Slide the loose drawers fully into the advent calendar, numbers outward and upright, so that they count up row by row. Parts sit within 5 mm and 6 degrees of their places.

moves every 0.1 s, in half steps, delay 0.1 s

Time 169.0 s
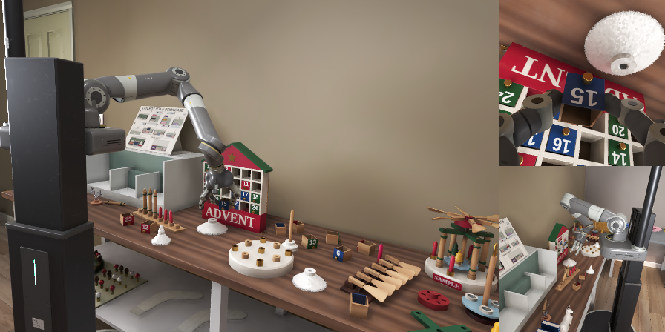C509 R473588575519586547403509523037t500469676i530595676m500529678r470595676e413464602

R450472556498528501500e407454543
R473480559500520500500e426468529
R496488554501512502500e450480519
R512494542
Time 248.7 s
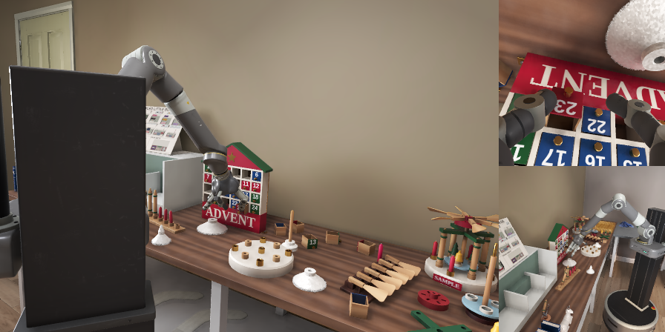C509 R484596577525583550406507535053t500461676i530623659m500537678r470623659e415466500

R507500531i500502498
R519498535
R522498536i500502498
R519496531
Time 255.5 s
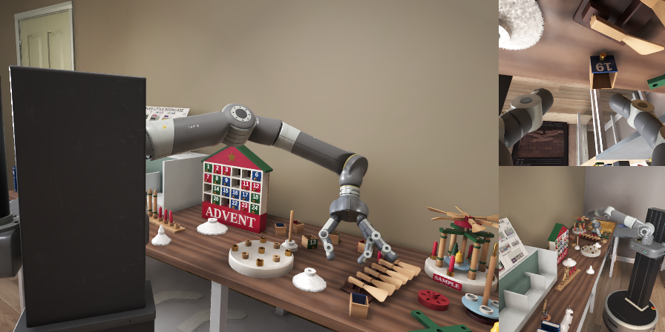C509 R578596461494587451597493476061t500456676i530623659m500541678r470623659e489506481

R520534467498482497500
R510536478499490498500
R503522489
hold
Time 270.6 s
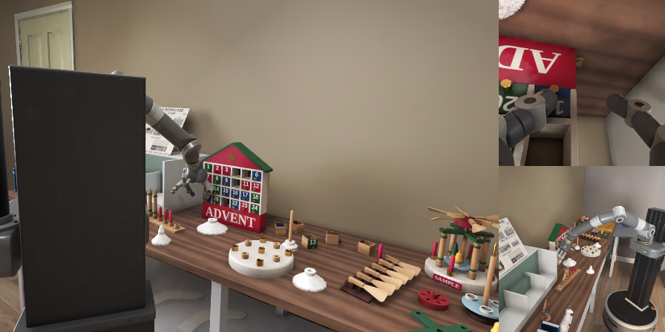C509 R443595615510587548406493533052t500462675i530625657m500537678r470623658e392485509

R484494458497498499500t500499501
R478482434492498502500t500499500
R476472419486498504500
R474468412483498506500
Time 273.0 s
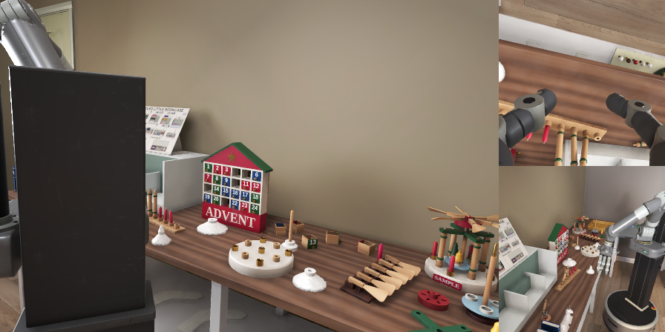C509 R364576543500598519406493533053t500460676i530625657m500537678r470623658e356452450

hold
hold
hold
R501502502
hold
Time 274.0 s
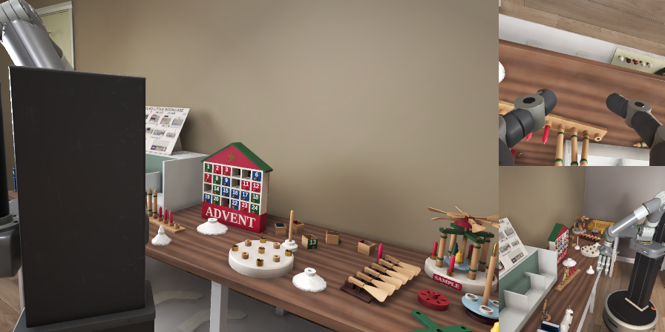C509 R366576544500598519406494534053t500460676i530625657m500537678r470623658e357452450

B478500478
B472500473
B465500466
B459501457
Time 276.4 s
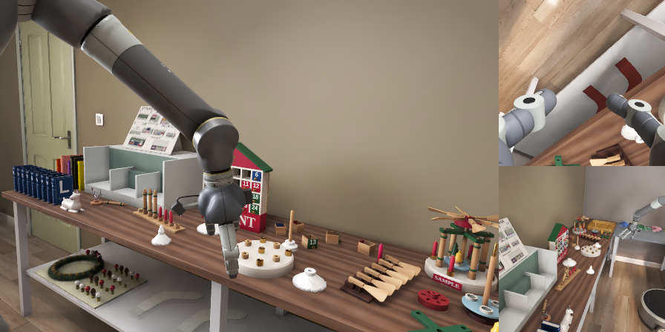C509 R493576410516598510482493598053t500460676i530625657m500537678r470623658e407452371

R499502503 B502500493
B512500484
B523500469
R506502501 B532499454
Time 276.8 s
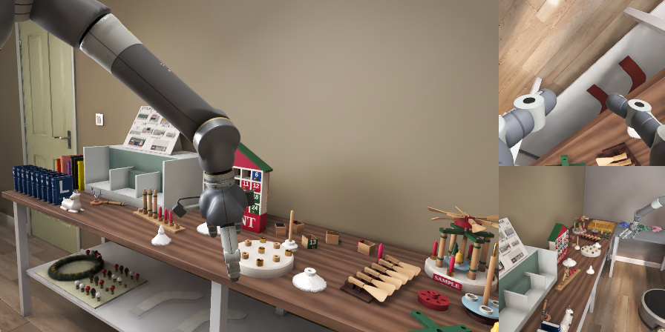C509 R499576410517598509485493599053t500460676i530625657m500537678r470623658e412452374

B541498441
R503500498 B549497434
B554496429
B558495424
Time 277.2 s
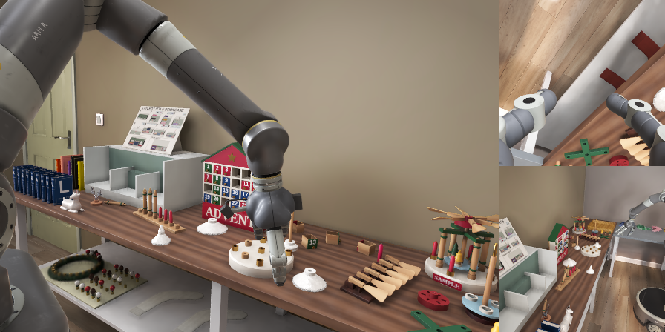C509 R533576405518598506504493600053t500460676i530625657m500537678r470623658e440452386

R503500498 B560495423
B561495424
B559495427
B555495432
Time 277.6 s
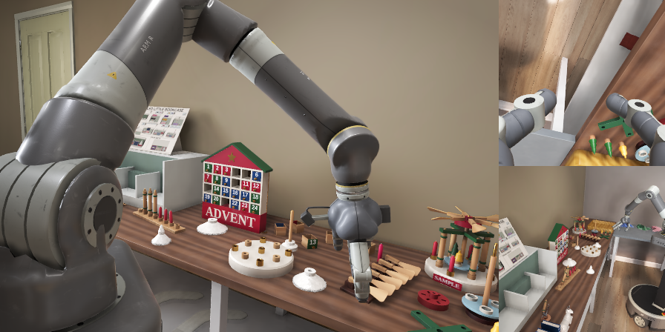C509 R569576393518598502524494597053t500460676i530625657m500537678r470623658e479452394

B549496440
R497498499 B543497450
B534498460
B524498471
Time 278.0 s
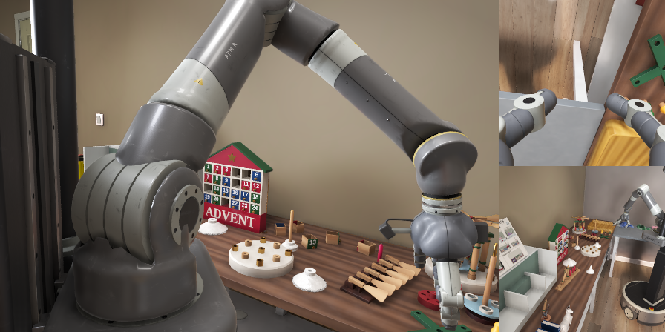C509 R598576377518598499541493591053t500460676i530625657m500537678r470623658e507452393

R496498500 B514498484
R495498503 B506499497
B506499507
B512499516
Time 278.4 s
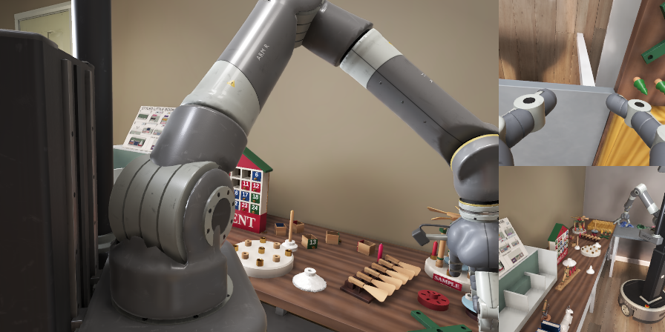C509 R604576373518598498544493589053t500460676i530625657m500537678r470623658e513452394

B520499527
R504502502500500500500 B527500538
B533500548
B539501556
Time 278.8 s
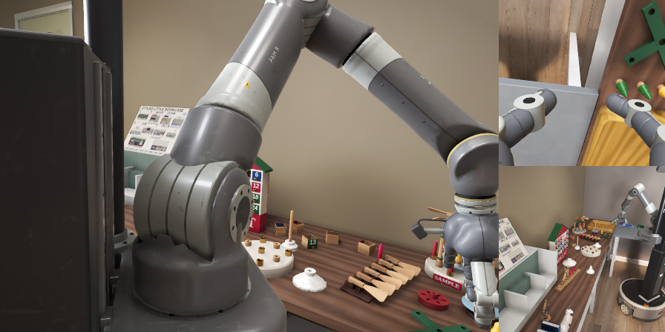C509 R610576387519598500537493593053t500460676i530625657m500537678r470623658e518452401

B545502564
B550503571
R499500503 B554504575
B557504579
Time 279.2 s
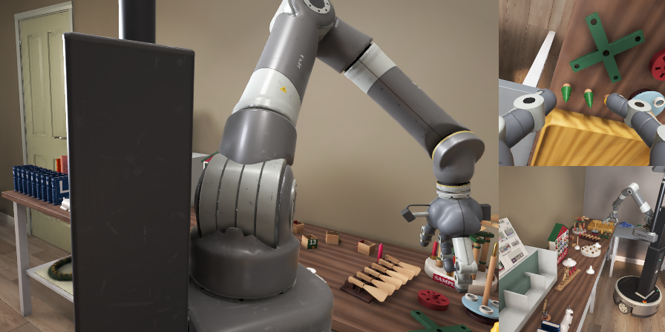C509 R618576425518598504517493598053t500460676i530625657m500537678r470623658e524452418

B560505581
B562505584
B563506584
B563506583
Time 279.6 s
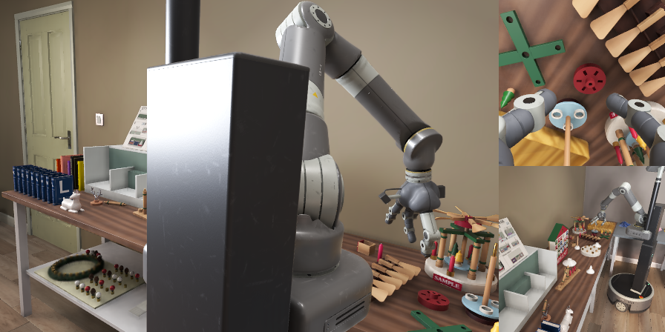C509 R616576470517598508492493599053t500460676i530625657m500537678r470623658e527452440

B562506580
B560505576
B556505571
B553505567
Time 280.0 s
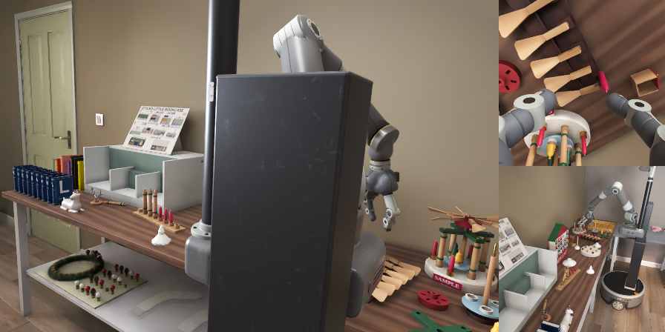C509 R605576512514598512469493595053t500460676i530625657m500537678r470623658e525452461

B549504561
B544503553
B538503546
R501500497 B532503539
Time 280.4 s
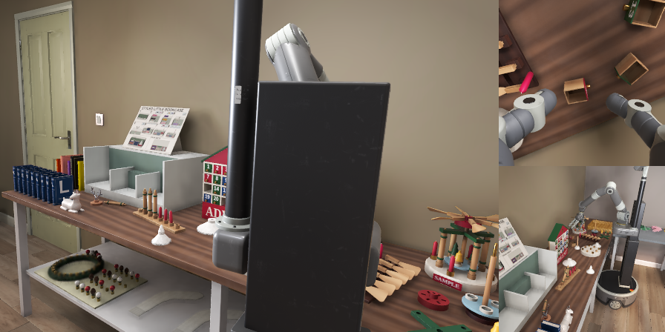C509 R590576541512598514452493588053t500460676i530625657m500537678r470623658e520452477

B525502530
B518502520
R503498498 B511502512
hold
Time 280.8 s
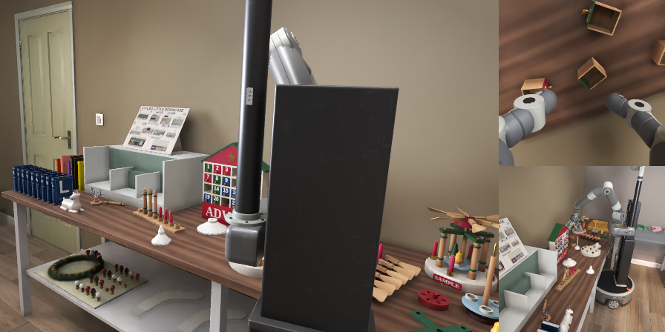C509 R583576552511598515446493584053t500460676i530625657m500537678r470623658e518452484

hold
R501498497
hold
hold
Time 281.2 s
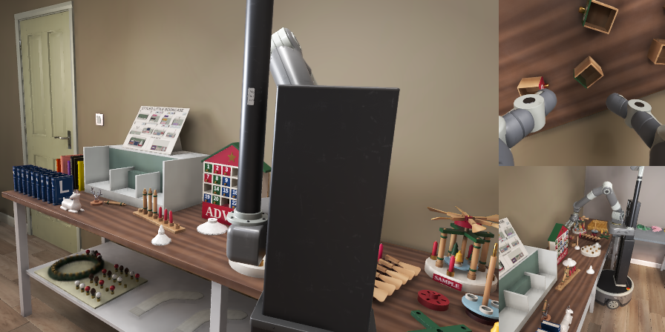C509 R583576552511598515446493584053t500460676i530625657m500537678r470623658e518452483

hold
hold
hold
R502498496500494500500 B500500500
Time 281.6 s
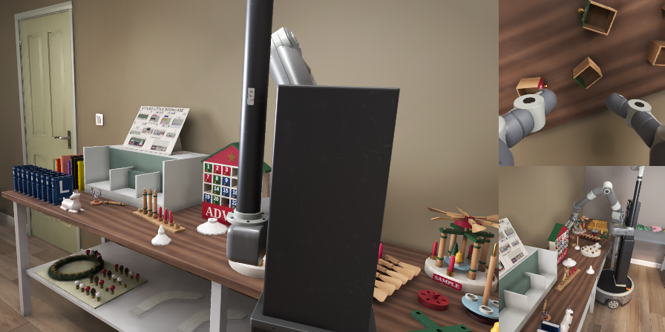C509 R583576552511598515446493584053t500460676i530625657m500537678r470623658e518452483

R505496492500486500500
R510494489499478498500
R510492487497472499500
R511490484497468499500
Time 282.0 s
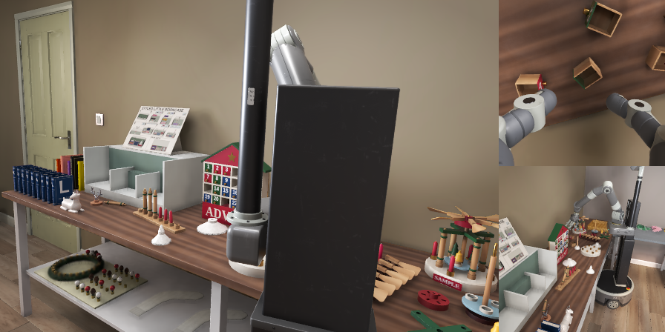C509 R584575550510598516436494576053t500460676i530625657m500537678r470623658e522449481

R513490483497466499500
R514492484499466498500
R516492483499466498500
R516492483499466498500
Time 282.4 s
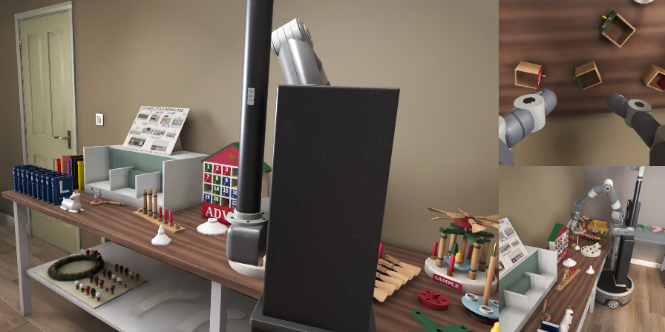C509 R587573546506598517416496554053t500460676i530625657m500537678r470623658e528445478

R516494483499464498500
R516496483499464498500
R518496484499466498500
R520498483499466498500
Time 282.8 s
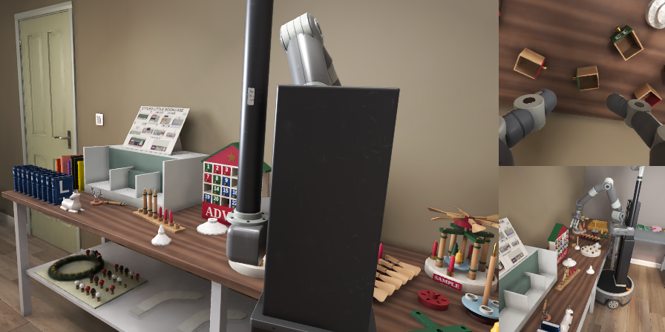C509 R590572543503598517406497533053t500460676i530625657m500537678r470623658e534443476

R522500482499466498500
R521502485499470498500
R524504485499474498500
R533510485501476497500
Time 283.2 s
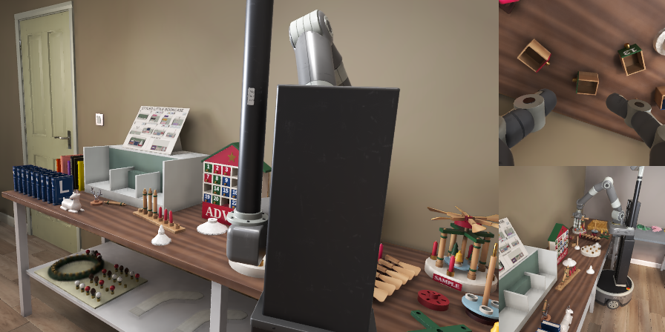C509 R595572539501599517400499509053t500460676i530625657m500537678r470623658e539442475

R542516484501480497500
R539518488500488500500
R531516493500494500500
R517508497
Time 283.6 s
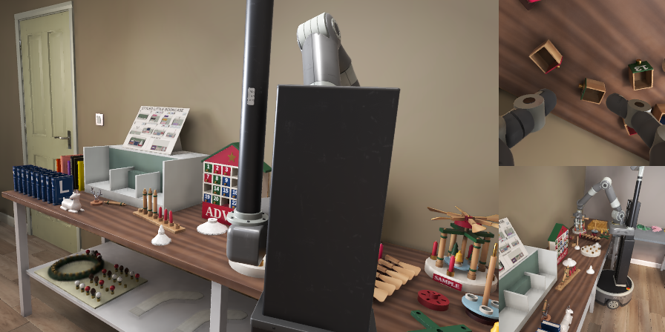C509 R603575537499598517400500496053t500460676i530625657m500537678r470623658e545443479

hold
hold
hold
R503502505503494501500t500497500m500504500
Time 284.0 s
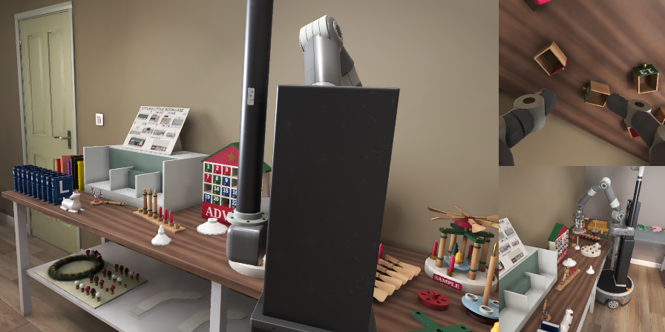C509 R604576536499598517400500495053t500460676i530625657m500537678r470623658e545443479

R504504510504486500500
R503506512507478500500t500497500
R502508515510472501500
R506510517510468501500
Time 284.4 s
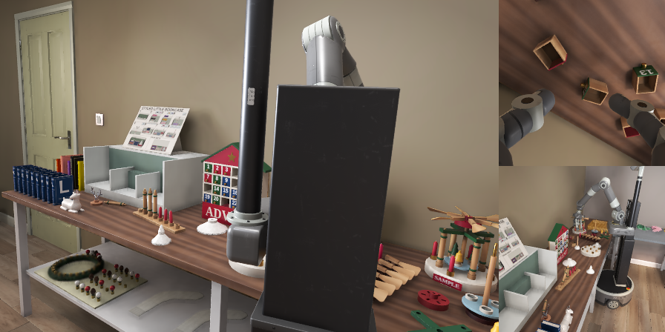C509 R605577539497598521402500482059t500458676i530625657m500540678r470623658e549444479

R507510519511466503500
R505512520512464504500
R507510519514464503500
R507512519511466503500
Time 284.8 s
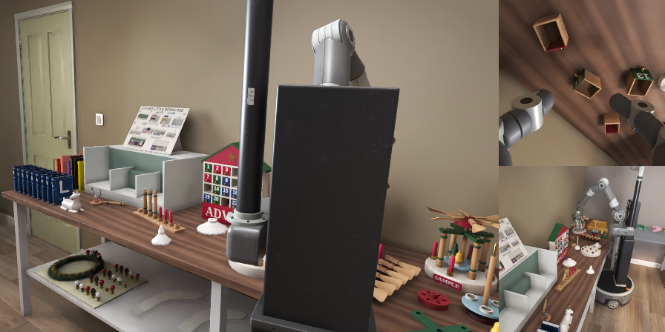C509 R606580543488596527410501457060t500457676i530625657m500541678r470623658e558446482

R505514520509466504500
R505516523510464505500
R506518522510464505500
R505518520509466506500
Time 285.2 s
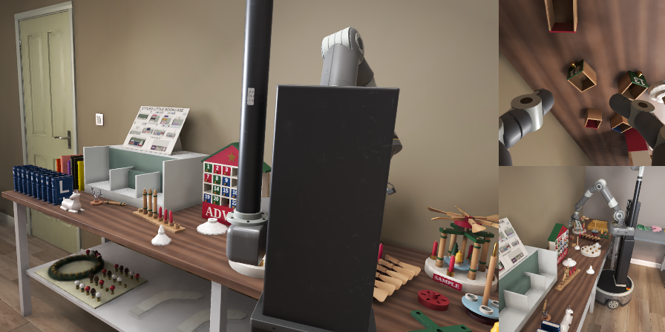C509 R607583548478593530425503434060t500457676i530625657m500541678r470623658e566451486

R502520522509466506500
R501522525507464507500
R503522524507464507500
R503522524507466507500
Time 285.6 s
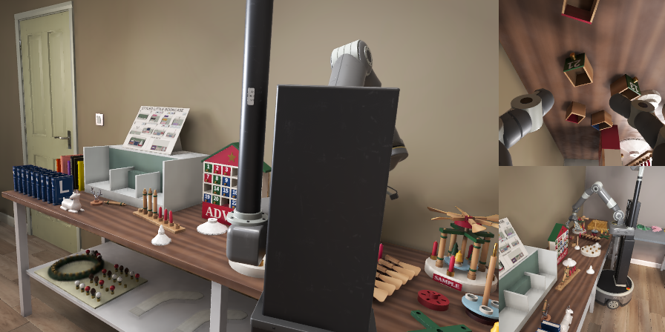C509 R607587553465590526445503417060t500457676i530625657m500541678r470623658e574459492

R500522523506466510500
R500524523506464510500
R501526525505464509500
R500526526504466510500
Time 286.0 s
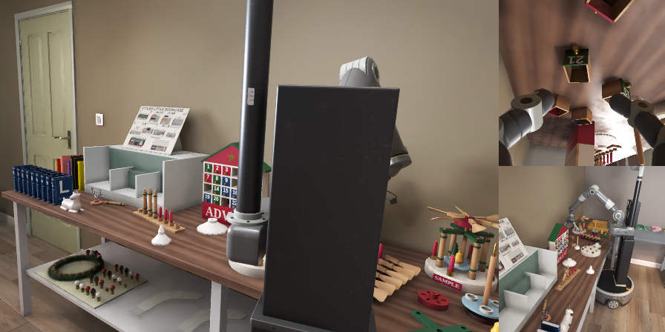C509 R607593559452586518473505404060t500457676i530625657m500541678r470623658e583470498

R499526524504466510500
R496528521502470508500
R494528518501478506500
R491526512500486504500
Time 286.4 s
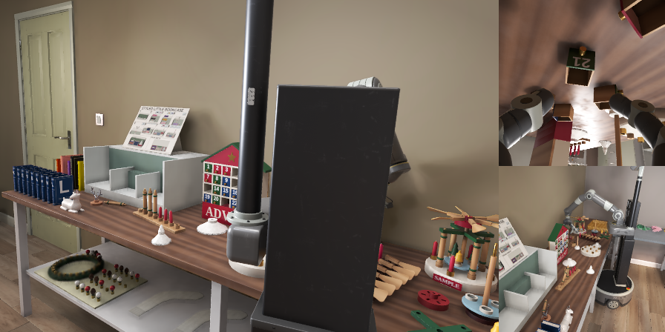C509 R607598563444583508493505400060t500457676i530625657m500541678r470623658e589483503

R488524507501494502500
R492516502
hold
R500500500500500500500
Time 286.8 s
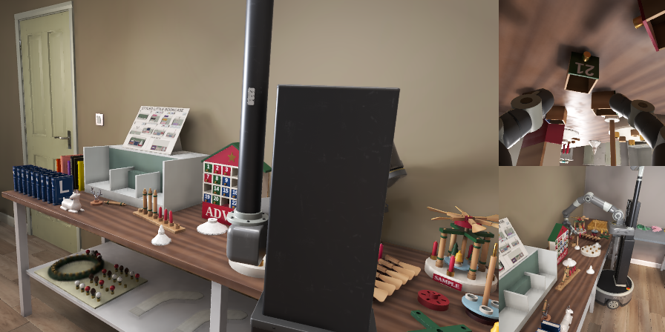C509 R605602564443582505498505400060t500457676i530625657m500541678r470623658e589486505

hold
hold
R490520499
R478540499t500501500m500499500r500501499
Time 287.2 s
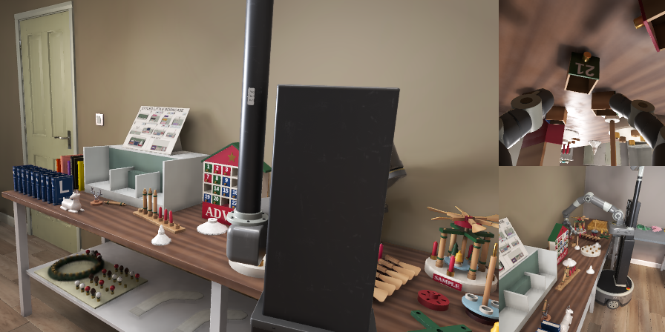C509 R605603564443582505498505400060t500457676i530625657m500541678r470623658e589486505

R474550500t500504500i500498502m500494499
R477546500t500503500i500501500m500497500
R481540500t500506499i500498502m500491498r500501499
R485530502t500501500i500500499m500500501r500503497
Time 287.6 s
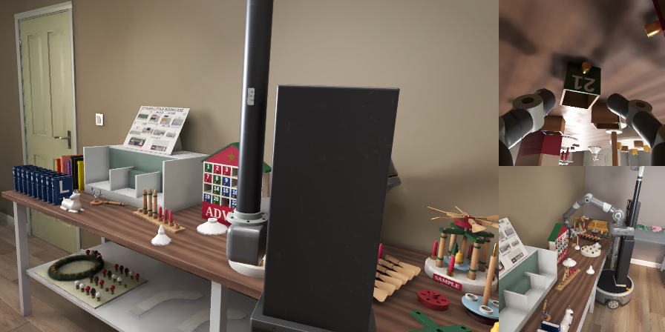C509 R599613564442582505498505400054t500460676i530625657m500537678r470622659e588491508

R492516502m500502501
R497504499i500504496r500504496
Ri500505496
Rt500504501m500495500r500503497
